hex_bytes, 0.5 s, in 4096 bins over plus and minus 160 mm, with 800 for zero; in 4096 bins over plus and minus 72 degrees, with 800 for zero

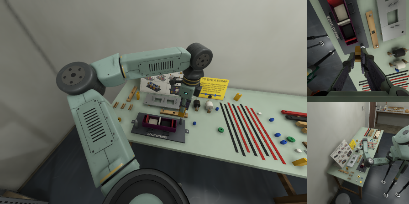R 146 383 355, 1 100 0, 51 0 86, 15. Base. Camera 551, 0 70 72, 100 0 0

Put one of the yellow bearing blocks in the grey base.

B138189C47FD80462CFFE800800800
